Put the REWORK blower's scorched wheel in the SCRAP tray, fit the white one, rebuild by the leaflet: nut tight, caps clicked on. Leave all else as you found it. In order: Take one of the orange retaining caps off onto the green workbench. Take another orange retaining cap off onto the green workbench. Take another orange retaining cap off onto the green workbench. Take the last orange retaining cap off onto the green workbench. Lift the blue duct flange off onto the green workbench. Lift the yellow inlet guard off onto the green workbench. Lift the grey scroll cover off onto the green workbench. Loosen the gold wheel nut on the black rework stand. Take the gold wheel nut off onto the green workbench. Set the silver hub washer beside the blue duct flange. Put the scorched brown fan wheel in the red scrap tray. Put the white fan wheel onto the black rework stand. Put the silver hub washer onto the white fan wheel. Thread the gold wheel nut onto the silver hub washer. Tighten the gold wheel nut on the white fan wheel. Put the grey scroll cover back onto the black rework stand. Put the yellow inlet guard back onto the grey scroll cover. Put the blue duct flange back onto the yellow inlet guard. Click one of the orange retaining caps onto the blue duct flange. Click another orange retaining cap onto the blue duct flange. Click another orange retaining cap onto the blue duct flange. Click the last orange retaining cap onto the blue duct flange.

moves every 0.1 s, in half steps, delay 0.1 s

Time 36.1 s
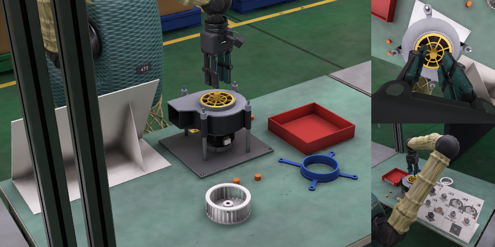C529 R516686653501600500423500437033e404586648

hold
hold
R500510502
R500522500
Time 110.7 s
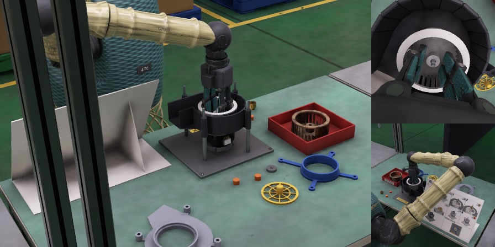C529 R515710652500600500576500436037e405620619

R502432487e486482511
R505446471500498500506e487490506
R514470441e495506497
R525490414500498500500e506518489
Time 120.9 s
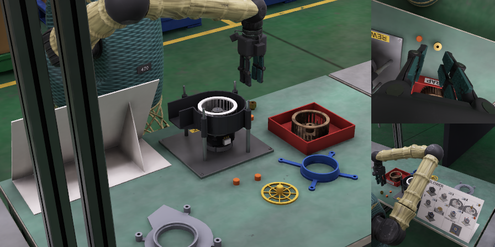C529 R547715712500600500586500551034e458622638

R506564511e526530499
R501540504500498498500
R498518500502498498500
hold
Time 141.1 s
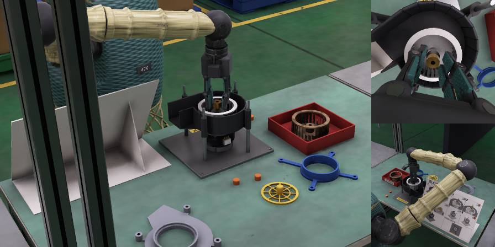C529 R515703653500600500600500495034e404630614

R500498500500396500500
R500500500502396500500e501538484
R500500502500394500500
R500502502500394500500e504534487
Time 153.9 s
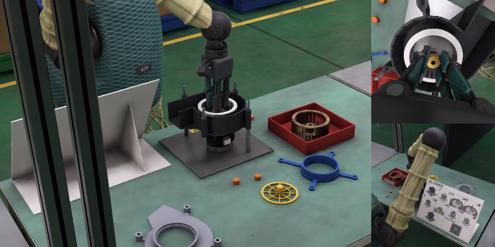C529 R516704653501600501458500591021e419577665

R500498500498598500500
R500498500498564500500
hold
R500498500500508500500
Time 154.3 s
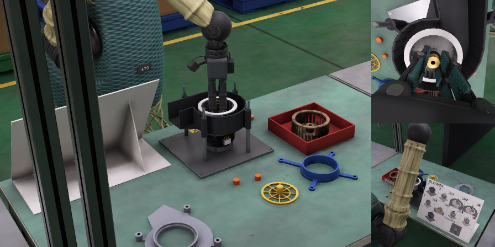C529 R516704653500600500503500600022e424573675

hold
R500498500500500500512
hold
hold
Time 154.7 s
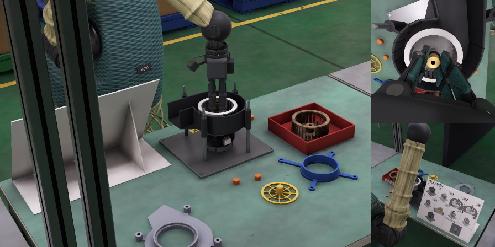C529 R516704653500600500504500600031e425572676

hold
R500500500500494500500e496504491
R500500500500456502500e480516459
R500502500500416502500e465530429
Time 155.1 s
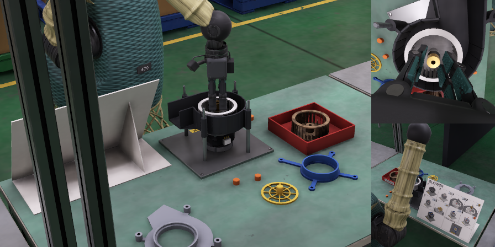C529 R516704653500600500491500600034e423574672

R500502498500398500500
R500500500500394500500e461544416
R500498502500394500500
R500500498502394500500e466552421
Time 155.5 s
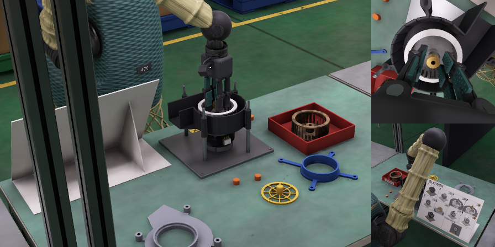C529 R516704653500600499423500564034e414582655

R500502500502394502500e470556424
R500502500500396500500e475556429
R500500500500396500500
R500500500500402500500e482550444
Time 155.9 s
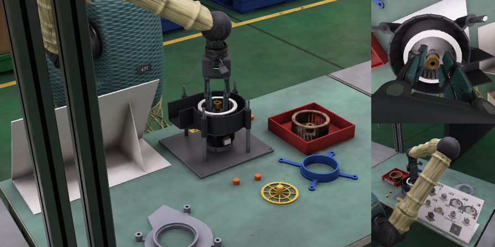C529 R515704652500600500401500489034e409594640

R500500500500438500500
hold
hold
R501500504500500500500
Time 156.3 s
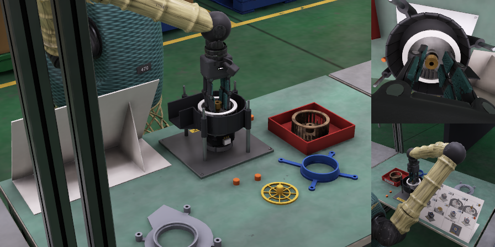C529 R515704652500600500407500463034e407598636

hold
R500500500
R502500502
R503500504500500500477
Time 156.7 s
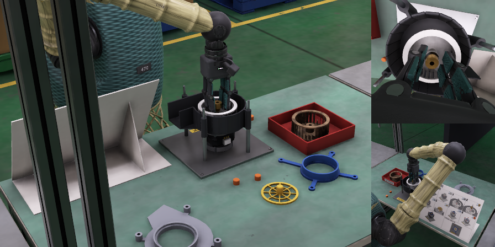C529 R515704653500600500407500462034e407598636

hold
R500500502
hold
R500500502500508502500
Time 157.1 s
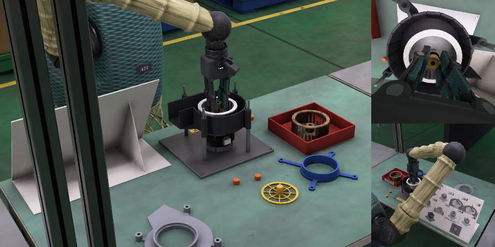C529 R516704653500600500407500462022e407598636

R500500502500546500500e508480523
R500500502500584500500
R502500500498604500500e521448559
R502498500498610500500
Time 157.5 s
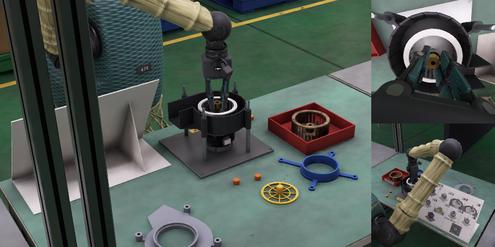C529 R516704653500600500400500501022e409594641

R502498500500612500500e529444572
R502498500500602500500e526452566
R502498498498568500500
R502498500498526500500
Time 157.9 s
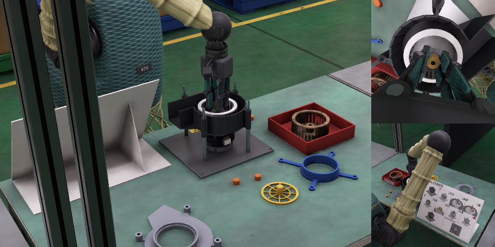C529 R516704653500600500430500572022e415582656

hold
hold
R502498500500500500513
hold
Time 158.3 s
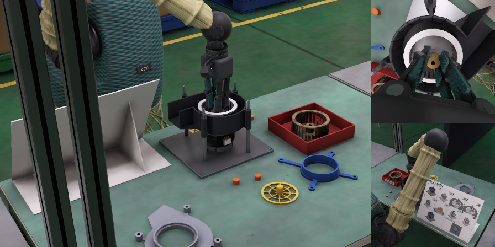C529 R516704653500600500432500573023e416581657

hold
hold
R498500500500476500500
R498500500500434500500e477532451
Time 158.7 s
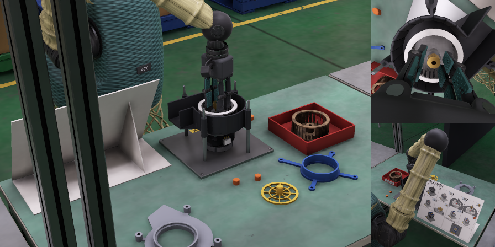C529 R516704653500600500427500568034e415582656

R500500500500404500500e471548430
R500502498500394500500
R500500502500394500500e476554435
R501500504500394500500
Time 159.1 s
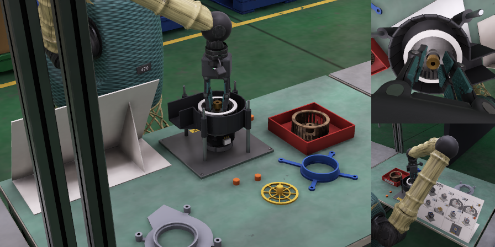C529 R516704653500600499400500499034e409593642

R500500500500394500500e484556444
R500502500500396502500
R502502502500396502500e489556451
R502500502502394500500
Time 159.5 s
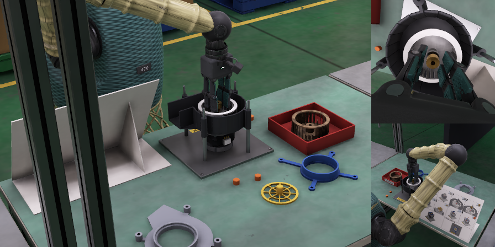C529 R516704653500600499431499428034e406604630

R500500500502418500500
R500500500500460500500e497518484
hold
hold
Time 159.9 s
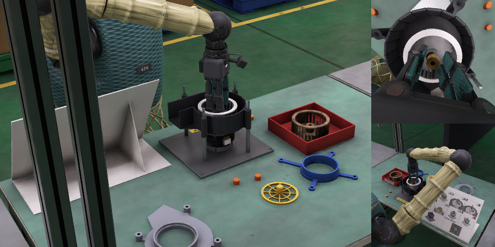C529 R516704653500600500463500407034e405610626

hold
R500500500500502500477
hold
hold
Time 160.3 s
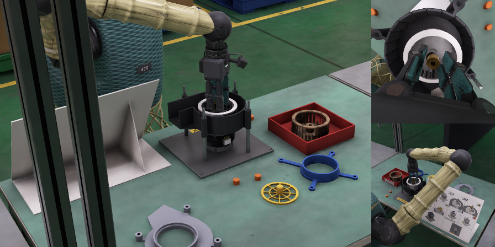C529 R516704653500600500462500408023e405610626

hold
hold
hold
R500500502500522500500
R500500502500566500500e506470523
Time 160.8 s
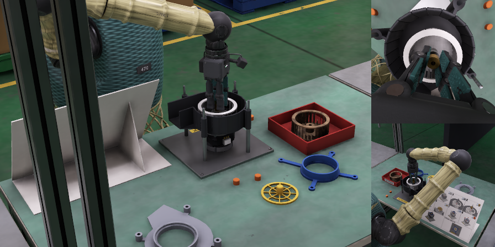C529 R516704653500600500460500408021e405609627

R502500502500600500500
R502500500498614500500e515446548
R502498500498610500500
R502498500500610498500e513448552
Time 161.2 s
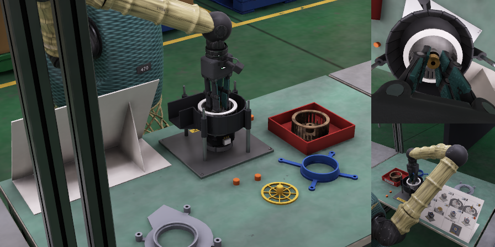C529 R516704653500600500416500446022e407601633

R504498497500588500500
R502498500498544500500
hold
hold
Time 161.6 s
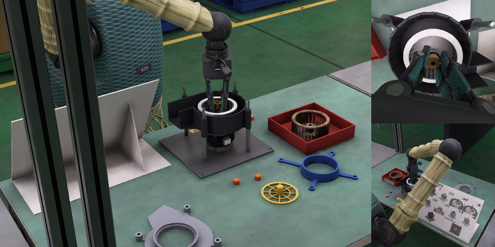C529 R516704653500600500400500500022e409593641

R502498500500504500512
hold
hold
hold
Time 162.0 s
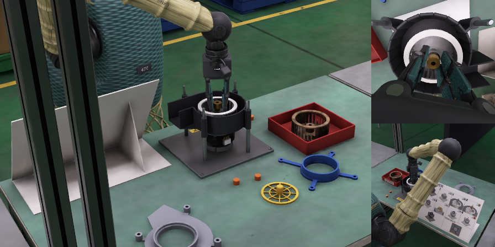C529 R516704653500600500400500502034e410593642

hold
hold
R500486500
R500468500e486494502
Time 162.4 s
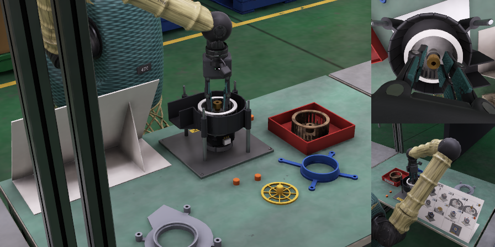C529 R516703653500600500400500502034e409592642

R497444494500502500500e477490506
R495432485500504500506e469488510
R486440458500506500500e464496500
R479458427500508500500e459506489
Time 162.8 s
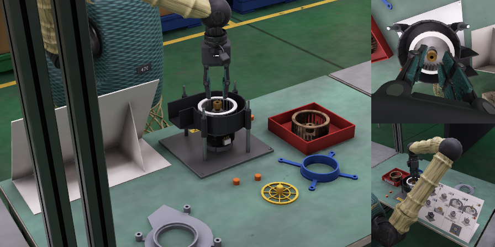C529 R514690648500600500400500505040e402591643

R473484405500510500500e462518478
R470506398500510500500e466526471
R469520396498510502500e472528470
R470524398498508502500e479530471
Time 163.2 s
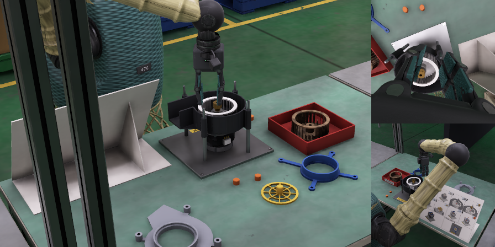C529 R508690627500600500401500512040e395596637

R472530399498508500500e481532471
R470536398498510500500e483532471
R470538400500510500500e487532472
R470540402498508500500e489534472
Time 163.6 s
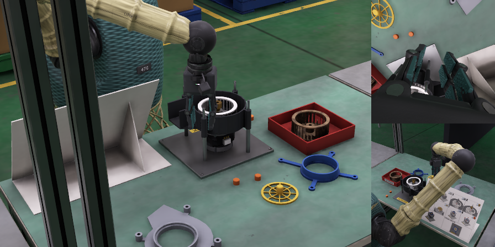C529 R501697605500600501402500519040e391603630

R472540401498508500500e491536473
R473540403498510500500e495536472
R473542403498510500500e497536474
R471544404498508500500e499538474
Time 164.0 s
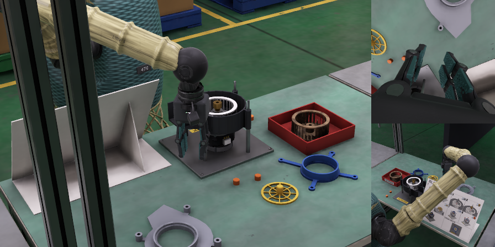C529 R496705586500600501403500525040e389609626

R473546403498508500500e503540473
R473548403498510500500e507542472
R473550407498510500500e510544474
R474552409498508500500e512546474
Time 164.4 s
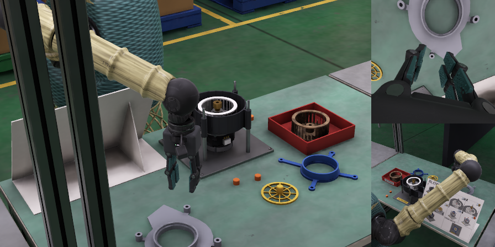C529 R489717562500600501405499532040e391621618

R477554417498508498500
R481556428498510498500
R488546453498510500500
R496532478498508500500
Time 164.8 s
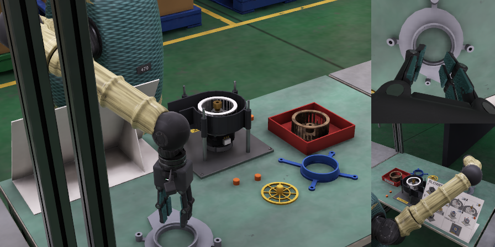C529 R484728546500600501408499539040e394630613

R501514496
hold
hold
R500500502
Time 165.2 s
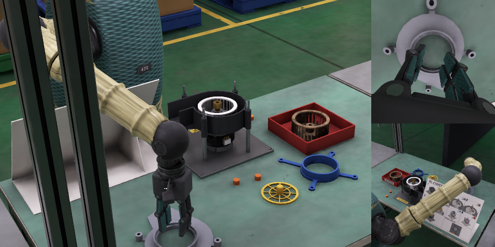C529 R484730546500600500409500540040e395630613

R500502502
R500508502
R500518502
R502532500e503518491
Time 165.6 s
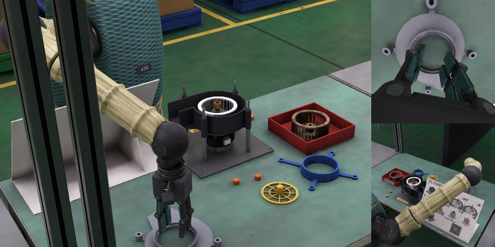C529 R484731546500600500409500540040e395631613

R500540500e502522489
R500534500e503516493
R500520502500500500525
hold
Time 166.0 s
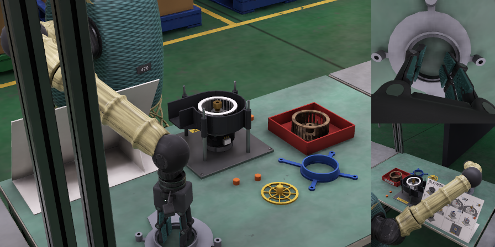C529 R484739546500600500409500541040e396635611

R500500502
hold
hold
hold
hold
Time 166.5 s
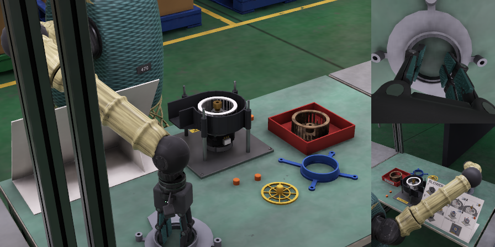C529 R484739546500600500409500541056e396635611

hold
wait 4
R500496502
hold
R500496502
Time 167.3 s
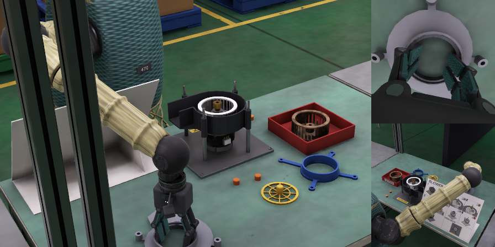C529 R484739546500600500409500541061e396635611

hold
hold
R502484502
R503468504500498500500
R508442511500490500500
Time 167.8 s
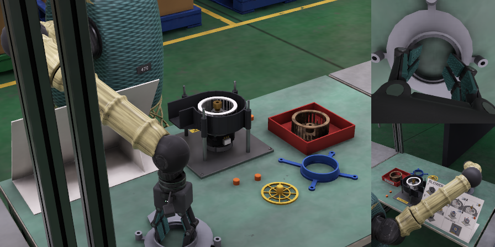C529 R484737546500600500409500540061e395633612

R516422520500480500500e488472514
R527412538500476500500e491466518
R538416552500476500500e500462520
R546424565500476500500e506460521
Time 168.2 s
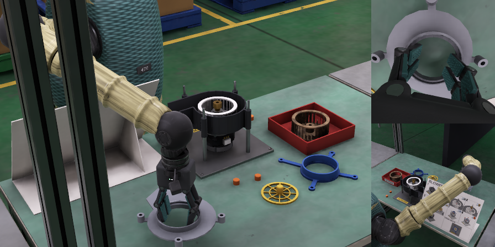C529 R488721552500600500404500527061e394626616

R548434573500476502500e510462521
R548440577500476502500e512464520
R547444581502476500500e512466520
R544448586502474500500e510468521
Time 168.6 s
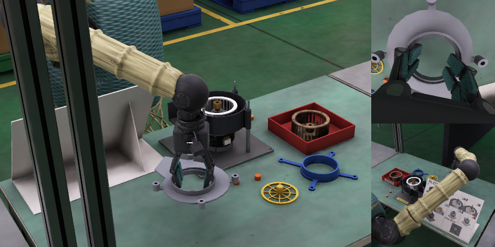C529 R499707567500600499400500509061e396617620

R542452588502476500500e510468521
R541456592502476500500e510470521
R537458593500476500500e510472521
R533460596500476500500e508472521
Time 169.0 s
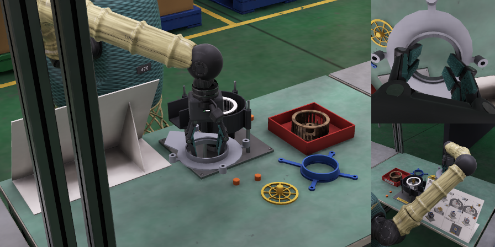C529 R507697587500600500401500490061e398610625

R530460598502476500500e508472521
R526462601502476500500e505474519
R522466600502476500500e505474519
R518466600502476500500e506474521
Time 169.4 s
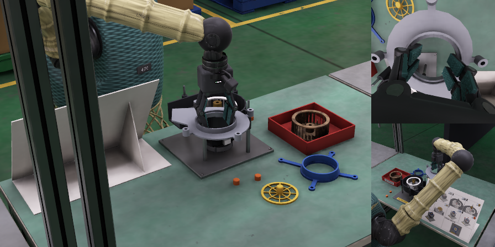C529 R513689608500600499404500472061e399604630

R516468603502476502500e506476521
R511470606502476502500e504478520
R506476604502476500500e502478520
R503486605502474500500e503480518
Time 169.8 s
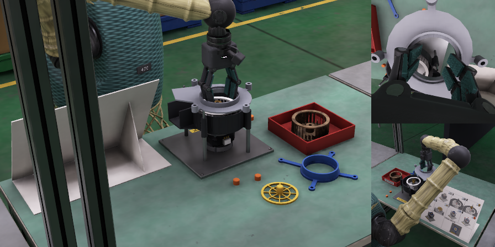C529 R516683631500600499411499454061e400598635

R500498604502474500500e507484515
R497520586502476500500e509496504
R495540562502476500500e511508494
R497540531502478500500e510516488
